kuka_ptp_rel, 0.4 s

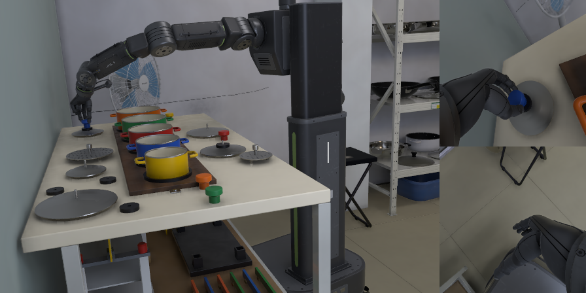R joints 7 22 -57 24 132 -12 26, 275 -277 441, 27 73 -63, 10 -68 -73, 81, tips 13 -10 103, 18 89 104, 3 90 105, -11 90 102, -24 88 86. L joints 51 93 -81 54 141 -40 -52, 355 731 907, -2 0 -100, -98 -18 2, 28, tips 13 -19 104, 20 -59 105, 4 -59 105, -9 -36 47, -18 -35 43. Torso joints 729. Base. Camera -1333 1123 1177, 84 -48 -24, -51 -86 -6

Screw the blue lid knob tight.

R: PTP_REL {A1 -0.06, A2 -0.32, A3 0.94, A4 -0.62, A5 0.19, A6 -0.44, A7 -1.11}
L: PTP_REL {A1 -1.26, A2 3.98, A3 0.23, A4 8.15, A5 -4.07, A6 7.53, A7 11.04}
L: GRIP(31.4)
L: SET_thumb({thumb_x -0.7, thumb_y 23.9, thumb_z 6.3})
L: SET_index({index_x 0.7, index_y -13.1, index_z 2.1})
L: SET_middle({middle_x -0.9, middle_y -14.9, middle_z 4.0})
L: SET_ring({ring_x 0.2, ring_y 1.0, ring_z 0.1})
